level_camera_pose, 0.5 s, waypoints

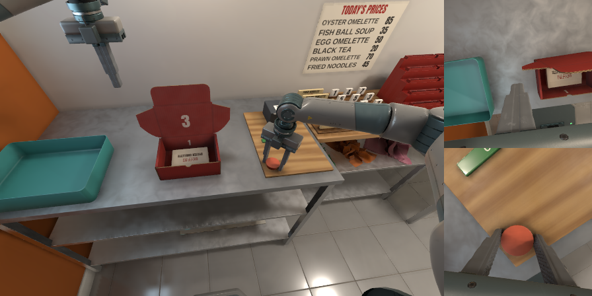R 203 581 474, 0 100 0, 79 0 -61, 58. L -324 280 549, 0 100 0, 99 0 12, 0. Base. Head -7 46. Camera 1428, 0 72 69, 100 0 0
R551645368500600500579500439058 L419570387500600500599500512000 B500500500 E500500

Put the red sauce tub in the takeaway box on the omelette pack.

R551645368500600500579500439053
